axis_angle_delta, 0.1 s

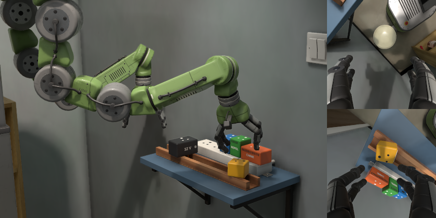R 544 -397 114, 36 9 -93, -65 74 -18, 75, tips 19 -45 147, 18 45 146, -18 46 146, -18 -45 146. L 502 130 62, 0 0 -100, -80 60 0, 126, tips 18 74 147, 18 -74 147, -18 -74 147, -18 74 147. Base. Camera -418 -1612 614, 48 84 -25, 86 -50 -2

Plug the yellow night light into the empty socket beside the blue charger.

right position: -1.5 -1.1 -0.4; rotation: 0.76 0.23 -0.60 8.6; gripper: 7.5; thumb: 0.0 0.0 0.0; index: 0.0 0.0 0.0; middle: 0.0 0.0 0.0; ring: 0.0 0.0 0.0
left rotation: 0.41 0.91 -0.02 0.1
base: 0.0 0.0 0.0
